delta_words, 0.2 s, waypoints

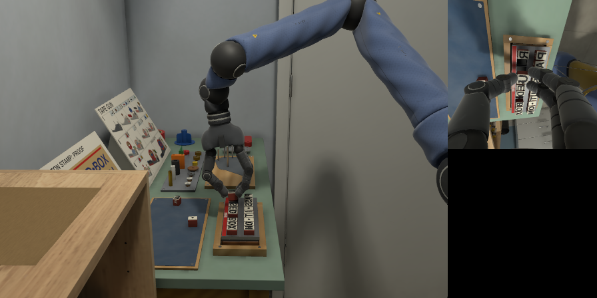R 15 431 1050, 16 98 -10, 99 -16 -3, 17, tips 0 -20 176, 15 20 177, -15 19 178. Base. Camera 523, 0 29 96, 100 1 0

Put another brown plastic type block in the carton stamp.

R right 1 down 5 near 1 ccw 2 tipright 1 close 15t500507498i500496499m500494498 B500500500
